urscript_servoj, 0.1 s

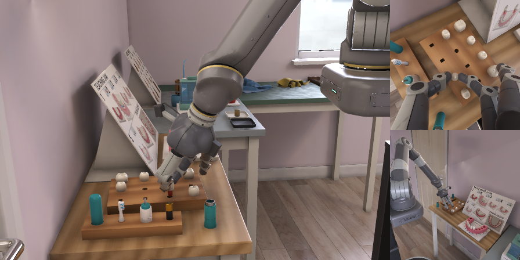R joints -73 51 -43 122 28 11 126, 535 182 69, 41 -24 -88, -43 -90 5, 13, tips 0 -19 176, 30 101 174, 0 17 178, -30 104 172. Torso joints 863. Base. Camera 410 1018 435, 8 -96 -28, -100 -8 -2
servoj([-1.2657, 0.8835, -0.7590, 2.1261, 0.4824, 0.1977, 2.2045])
rq_move(234)
set_thumb([0.000, -0.019, 0.176])
set_index([0.030, 0.101, 0.174])
set_middle([0.000, 0.017, 0.178])
set_ring([-0.030, 0.104, 0.172])
set_torso([0.863])
set_base([0.000, 0.000, 0.0000])

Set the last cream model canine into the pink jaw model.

servoj([-1.2535, 0.8324, -0.7858, 2.1583, 0.4590, 0.2124, 2.1711])
rq_move(255)
set_thumb([0.000, -0.014, 0.174])
set_index([0.030, 0.098, 0.176])
set_middle([0.000, 0.008, 0.175])
set_ring([-0.030, 0.099, 0.175])
set_base([0.000, 0.000, -0.0002])
